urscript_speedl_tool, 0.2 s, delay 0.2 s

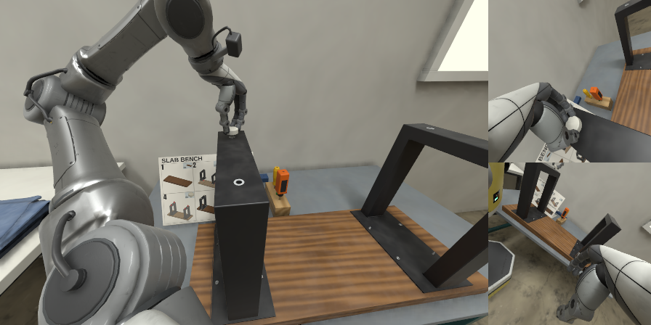R 523 251 -211, 0 100 0, -15 0 99, 68, tips 12 8 134, 24 93 135, 7 93 135, -12 94 131. L -32 129 409, -6 100 1, -49 -2 -87, 24, tips 15 -29 134, 25 -69 135, 6 -69 134, -11 -47 60. Base. Head 45 30. Camera 1262, 0 50 87, 100 0 0

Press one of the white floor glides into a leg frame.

speedl(in_tool([0.000, 0.000, 0.000, 0.00, 0.00, 0.00]), a=5) # right
rq_move(87) # right
set_thumb([0.000, 0.000, 0.000]) # right
set_index([0.000, 0.000, 0.000]) # right
set_middle([0.000, 0.000, 0.000]) # right
set_ring([0.000, 0.000, 0.000]) # right
speedl(in_tool([0.000, -0.001, 0.003, 0.00, 0.00, 0.00]), a=5) # left
rq_move(234) # left
set_thumb([0.000, 0.000, 0.000]) # left
set_index([0.000, 0.000, 0.000]) # left
set_middle([0.000, 0.000, 0.000]) # left
set_ring([0.000, 0.000, 0.000]) # left
set_base([0.000, 0.000, 0.00])
set_head([0.00, 0.00])
